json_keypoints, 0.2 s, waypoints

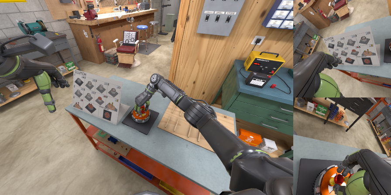R 564 -98 113, 0 0 -100, -29 96 0, 24, tips 15 27 125, 23 66 125, 6 66 125, -10 40 66, -22 39 60. L 424 195 426, 0 -1 -100, -100 0 0, 96, tips 15 12 123, 21 -106 124, 4 -106 125, -13 -107 122, -28 -104 102. Base. Camera 106 -16 656, 72 -17 -67, -22 -97 0
{"right": {"points": [563.9, -98.4, 233.0, 570.9, -119.1, 112.9, 557.9, -76.8, 113.0], "thumb": [14.9, 27.1, 124.8], "index": [23.4, 66.4, 125.1], "middle": [6.3, 66.2, 125.0], "ring": [-9.9, 40.0, 65.9], "little": [-21.7, 39.4, 59.6]}, "left": {"points": [424.9, 195.5, 546.0, 366.4, 194.8, 426.2, 482.4, 194.8, 425.7], "thumb": [15.0, 12.0, 123.1], "index": [21.1, -105.6, 124.2], "middle": [4.0, -106.2, 125.3], "ring": [-12.6, -106.9, 121.5], "little": [-28.2, -104.4, 102.2]}, "base": [0.0, 0.0, 0.000]}

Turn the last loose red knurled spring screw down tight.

{"right": {"points": [563.2, -100.0, 232.2, 570.0, -121.0, 112.2, 557.3, -78.8, 112.2], "thumb": [14.8, 27.2, 124.8], "index": [23.4, 66.4, 125.5], "middle": [6.4, 66.5, 125.8], "ring": [-9.9, 40.1, 65.8], "little": [-21.6, 39.6, 58.6]}, "left": {"points": [424.1, 193.3, 546.5, 366.0, 193.4, 426.5, 482.0, 193.4, 426.4]}, "base": [0.0, 0.3, 0.000]}
